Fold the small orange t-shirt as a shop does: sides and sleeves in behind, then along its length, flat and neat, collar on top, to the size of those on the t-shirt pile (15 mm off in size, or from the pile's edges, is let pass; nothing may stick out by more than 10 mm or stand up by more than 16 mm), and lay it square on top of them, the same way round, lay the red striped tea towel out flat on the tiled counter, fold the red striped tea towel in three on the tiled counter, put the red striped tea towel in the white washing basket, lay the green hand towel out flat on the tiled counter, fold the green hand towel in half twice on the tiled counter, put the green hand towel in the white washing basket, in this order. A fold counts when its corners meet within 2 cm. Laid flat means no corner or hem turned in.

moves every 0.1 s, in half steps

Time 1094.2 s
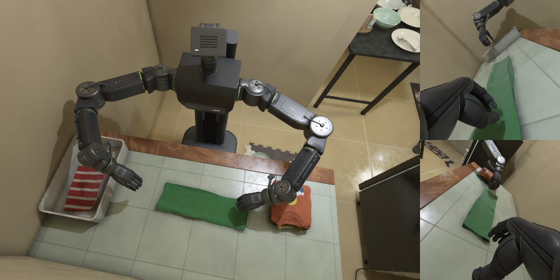C562 R423728323500600500591500458060t513503604i518576605m503575605r489576602l477577591e379693401 L538748305469595495594531516006t512470605i518452605m503451605r489451602l477449592e613702370

R446488499503506508500
R465492500
hold
hold
R499498502
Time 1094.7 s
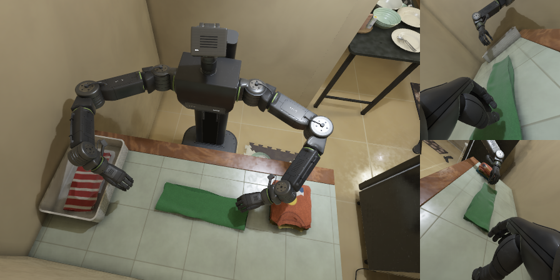C562 R416727323497600502590503456060t513503604i518576605m503575605r489576602l477577591e379692402 L538748305469595495594531516006t512470605i518452605m503451605r489451602l477449592e613701370

hold
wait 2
R512504498499498497500 L483496504
R522510494497496497500 L465494505
R533516490496494494500 L447492506
R536518487496494494500 L439490506499500502500
